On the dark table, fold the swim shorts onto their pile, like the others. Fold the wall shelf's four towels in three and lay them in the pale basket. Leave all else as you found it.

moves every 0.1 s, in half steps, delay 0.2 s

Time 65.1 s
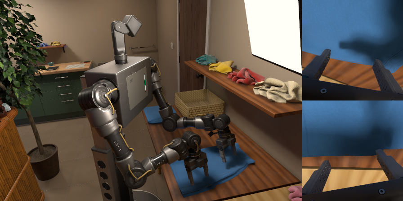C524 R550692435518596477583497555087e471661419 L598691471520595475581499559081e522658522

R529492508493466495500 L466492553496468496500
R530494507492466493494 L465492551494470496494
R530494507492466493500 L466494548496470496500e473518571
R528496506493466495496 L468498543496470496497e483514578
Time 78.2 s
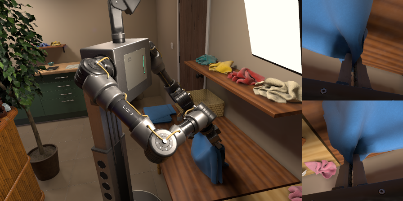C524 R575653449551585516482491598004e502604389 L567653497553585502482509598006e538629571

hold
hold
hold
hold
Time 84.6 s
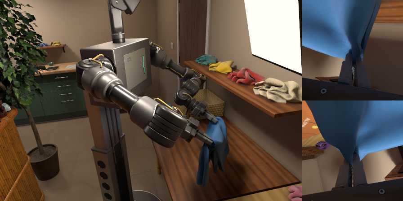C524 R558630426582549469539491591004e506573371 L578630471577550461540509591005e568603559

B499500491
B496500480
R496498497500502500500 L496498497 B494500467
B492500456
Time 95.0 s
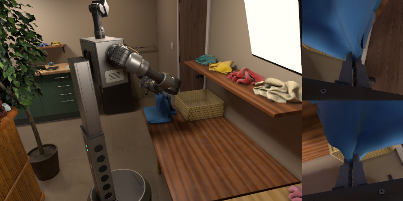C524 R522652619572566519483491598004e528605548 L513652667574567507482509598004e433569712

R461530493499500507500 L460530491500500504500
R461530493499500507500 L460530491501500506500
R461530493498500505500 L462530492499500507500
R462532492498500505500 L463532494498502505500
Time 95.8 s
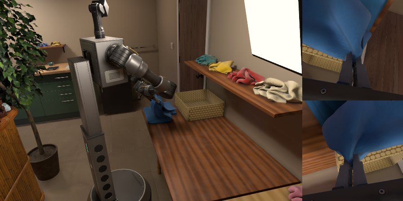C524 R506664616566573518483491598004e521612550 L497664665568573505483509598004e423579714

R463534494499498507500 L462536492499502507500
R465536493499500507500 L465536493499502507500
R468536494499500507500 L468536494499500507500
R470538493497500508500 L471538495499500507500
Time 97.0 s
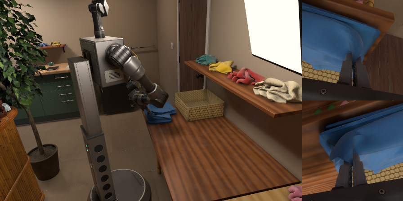C524 R488686613554583517483491598004e506625546 L480686661556583503483509598004e417591711

R486532498498498510500 L486532498497500508500e487524491
R489528496499498507500 L490528498499500507500e492518493
R495516498 L495516498
hold
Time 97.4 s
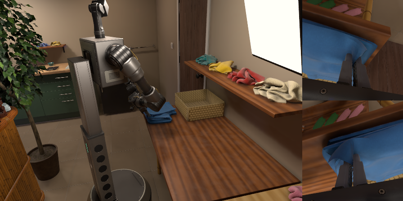C524 R485693613549586516483492598004e501629542 L477693661552586501482509598005e415595709

R500504500 L496506500499502503500
hold
hold
R501502493498500501510 L496506504501500502510
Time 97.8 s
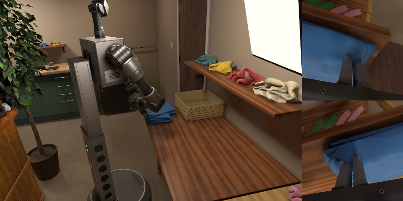C524 R485694613548586517482491598005e500630541 L477693661551586501483509598005e415596709

R503502487500500500519 L495506512501500502518
R504502485 L494506514
R505498487500500500516 L497498513498500501514
R505498487 L499496512
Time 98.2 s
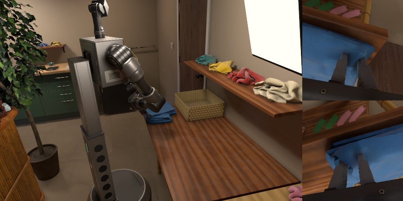C524 R485694611548586517482491598023e500630541 L476694662551586502483509598023e414596709

R503498487500500500511 L500496509500500500510
R502496490 L500494509
R503494492 L499492507500500500503
R501486493 L499484507
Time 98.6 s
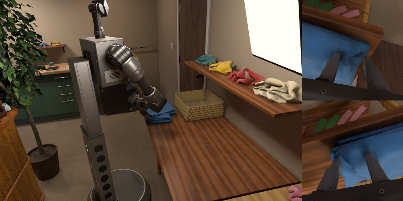C524 R486694609548586517482491598047e502629539 L476693664551586501483509598044e413595710

R501476493498500501503 L498476505
R499464494 L498466505
R500458496500500500513 L497460504501500502515e501472515
R498452496497498499500 L497452499504500504500e512466514
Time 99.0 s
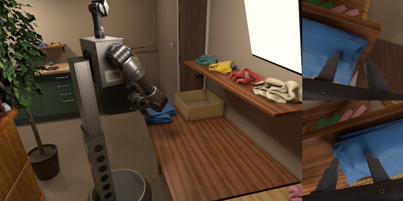C524 R486690607548586516482491598050e504628538 L475690666551586501483509598047e412592712

R499452498494494501513 L496448496505500506515e521462512
R499450498492492502500 L494438492507500510500
R498448496490492503513 L492432488505500511513
R496442497489492501500e508492512 L492422484507500510500
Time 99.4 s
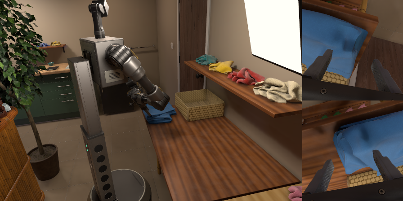C524 R486680607547587515480494598075e507626539 L474680665548588503482506598076e413586715

R497442499491492500500 L489422483507500510500
R500462500 L494446492
R500486500
R500498500
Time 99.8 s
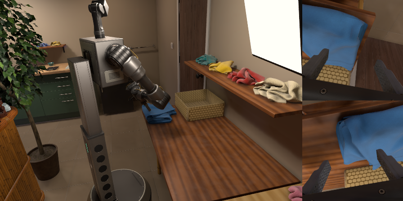C524 R485669606545588513474499597088e509625540 L473665662543590507483501598088e423576715

L500500500501500502500
hold
L499500498
hold
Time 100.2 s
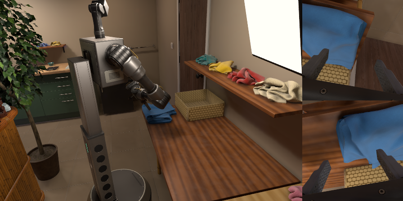C524 R485669606546588512474500597088e509625541 L473664663542591507482500598088e426574715

L501500497 B500500499
B500500494
L500500500 B500500487
B500500479
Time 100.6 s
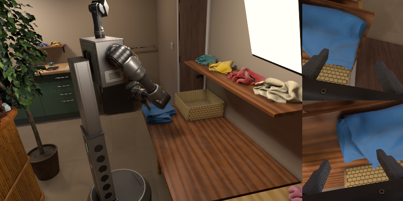C524 R485669606546588512474500597088e509625541 L473664662542591507483500598088e427573714

R503500496 L502500499 B500500472
B500500465
R501500497 B500500459
L501500497500502500500 B500500453
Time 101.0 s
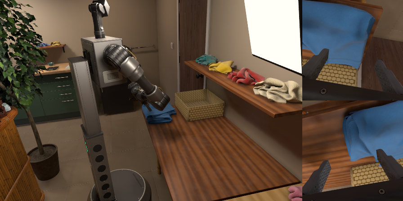C524 R488669600546588509481500598088e507625535 L479664658542591504489500599088e435573713

B500500448
B500500442
B500500437
B500500432
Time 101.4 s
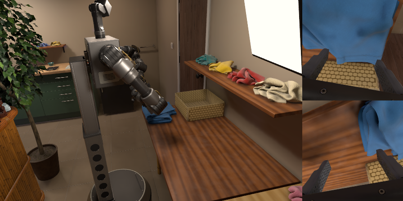C524 R492669588547588502496500600088e502625521 L492664646542591498505500600088e455574708

B500500429
R499500498 B500500425
B500500422
B500500420
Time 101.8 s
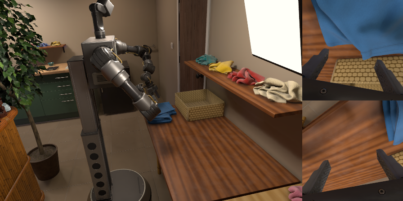C524 R495669570547588492517500599088e491625503 L507664626541591489526500597088e483574695

B500500418
L501500497 B500500417
B500500417
B500500416
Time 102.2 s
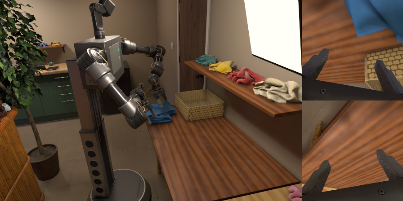C524 R493669549543588481541500591088e473625485 L518664600537591479549500587088e512574673

L498498501 B500500416
B500500418
B500500420
B500500421
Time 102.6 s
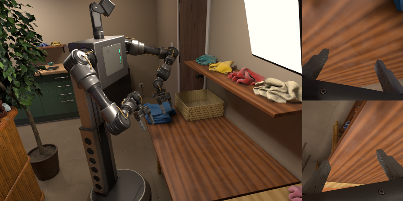C524 R486669528537588471562500578088e450625471 L523664571530591471569500572088e535574643

B500500425
B500500428
B500500433
B500500437
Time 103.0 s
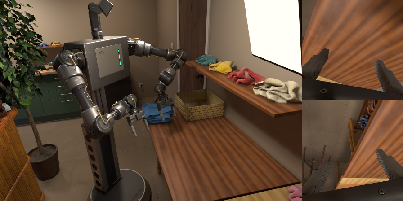C524 R474669510529588463579500561088e426625463 L521664544523591465584500554088e550573611

B500500442
B500500448
L501500502 B500500454
B500500459
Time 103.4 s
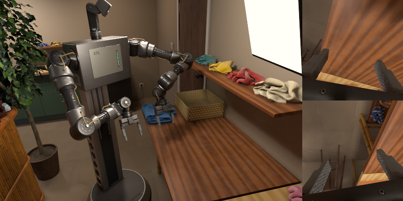C524 R463669499522588458589500546088e406625462 L515664523516591461593500538088e556573582

B500500466
L499500503 B500500472
B500500480
B500500487
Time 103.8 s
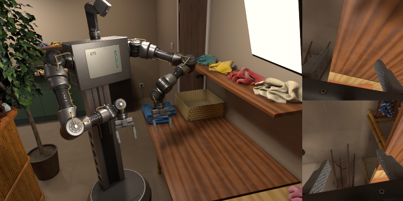C524 R454669493517588456594500535088e393625463 L509664511511591459596500526088e557573564

R503500501 L501500502 B500500494
B506500498
B519500500
B534500500
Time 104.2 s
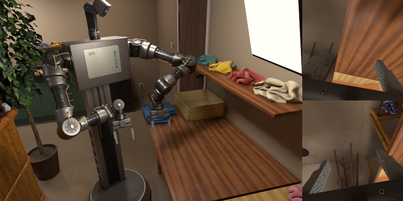C524 R452669491515588455595500532088e388625464 L507664507510591459597500523088e556574557

B545500500
R506504490 B553500500
B553500500
B547500500
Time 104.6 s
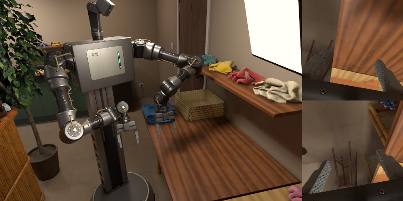C524 R461669479515588455595500532088e396625453 L516664495510591459597500523088e564574546

B536500500
B522500500
L496496506 B507500501
B500500507
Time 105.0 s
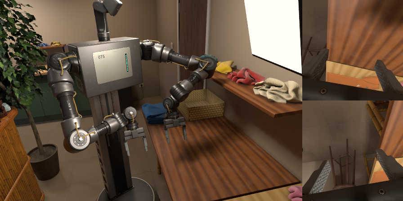C524 R472669463515588456595500532088e407625436 L528664478509591459597500523088e576574530

B499500517
B500500528
L504502500500498500500 B500500536
B500500544
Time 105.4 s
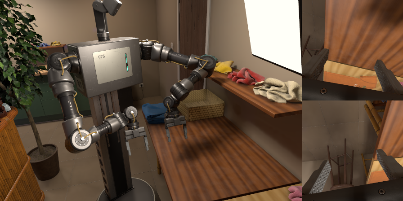C524 R474668465517588456594500535088e411625435 L529663482511591459597500526088e577574532

R503500501 B500500552
L497498504 B500500559
B500500565
B500500571
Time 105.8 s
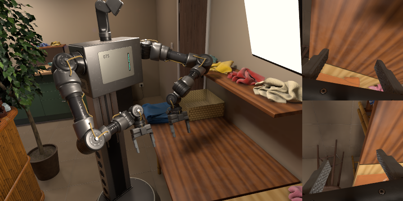C524 R485669471523588459588500548088e424625433 L537664497517591462591500540088e576574551

B500500575
L501500502 B500500577
R498500501500498500500 B500500580
B500500582
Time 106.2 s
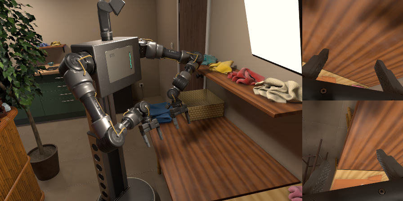C524 R498669486531588465575500566088e447625435 L543664522525591466581500559088e570574582

B500500581
B500500579
B500500577
B500500573
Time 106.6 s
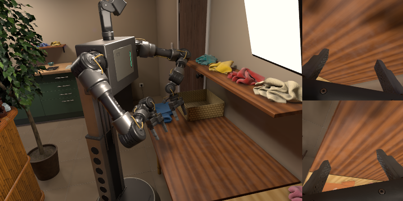C524 R508669504539588473556500583088e471625442 L543664551533591473564500577088e555574615

B500500568
L499500498 B500500563
B500500557
B500500549
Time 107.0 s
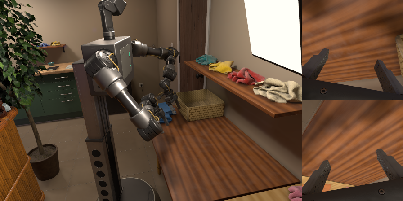C524 R514669523544588483537500593088e491625454 L538664575538591481546500589088e535574642

B500500541
B500500531
R501500497 L501500497 B500500522
B500500513
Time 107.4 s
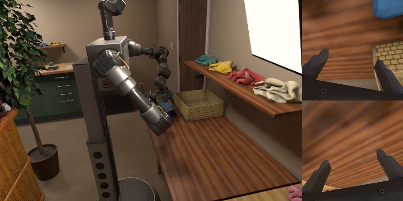C524 R515669535546588489524500597088e503625465 L531664590540591486532500595088e517574657

R501500497500502500500
L501498497
hold
hold
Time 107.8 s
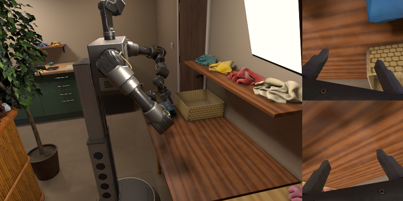C524 R515669538546588490521500598088e506625468 L529664593540591488529500596088e512574661

hold
hold
L502498499500502500500
L507492501504506498500
L518484505508514494500
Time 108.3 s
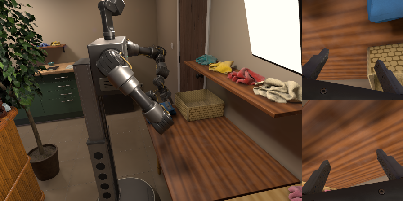C524 R515669537546588490521500598088e506625468 L530664593540591488529500596088e512574660

L528474506513524491500
L540462509518534487500
L551448513525542483500
L557438516530548480500
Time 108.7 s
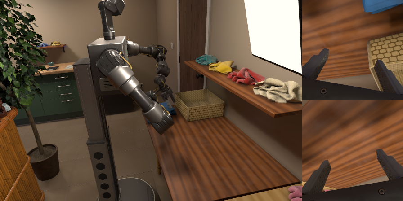C524 R515669537546588490521500598088e506625468 L534660594543590488541492591088e513571660

L564426517537556480500e516428496
L568416520543562479500
L571404523550566475500
L571396525555566475500
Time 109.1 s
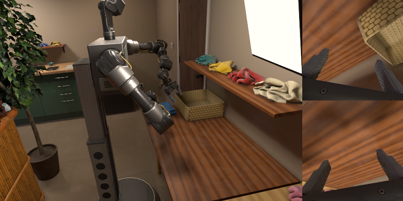C524 R515669537546588490521500598088e506625468 L546647597551585491567467567088e515560661

L569386526561568474500e502408495
L565380528565568474500e498400492
L561374528571566476500e493402490
L554370529573562477500e485402492
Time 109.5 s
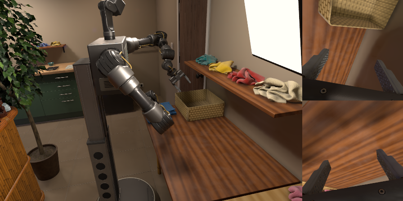C524 R515669538546588490521500598088e506625468 L559625602562578496578438513088e516543661

L547370528573558480500e479406493
L539370530573554481500e471408496
L532372529573550481500e469416495
L522380527570544483500e468424494
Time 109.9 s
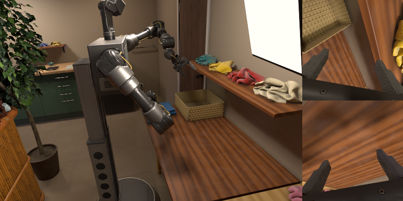C524 R515669537546588490521500598088e506625468 L570600608574568503560438449088e513524660

L517386525567538487500e467430492
L512396523562532489500e467438492
L507408519554526491500
L504422516547520492500
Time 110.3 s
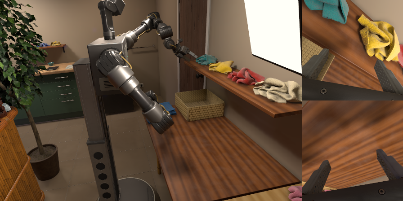C524 R515669537546588490521500598088e506625468 L574576613582556510533467412088e506508659

L502438513538514495500
L501456511527510496500
L501470506518506496500
L499486503508504498500
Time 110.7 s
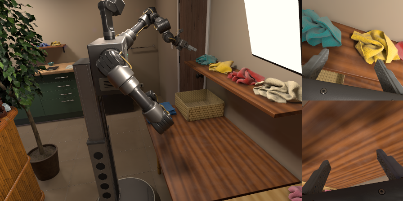C524 R515669537546588490521500598088e506625468 L575561616586549515520495402088e501499658

hold
L500500500500500500500
L500500500
hold
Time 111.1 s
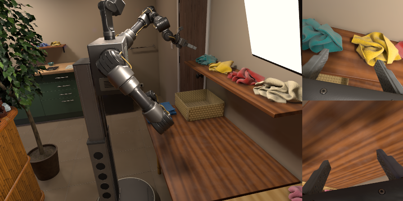C524 R515669537546588490521500598088e506625468 L575558617587547515517500401088e499498658

hold
R507496501499498498500
R520490504497490495500
R540482505496480488500
R559470506494470483500
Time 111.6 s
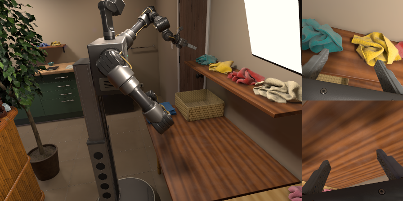C524 R516668538547588490520500598088e506625468 L575558617587547515517500402088e500498658

R579458510488460477500
R593444512482450473500
R604432516477442467500
R609418517471434463500e562428472
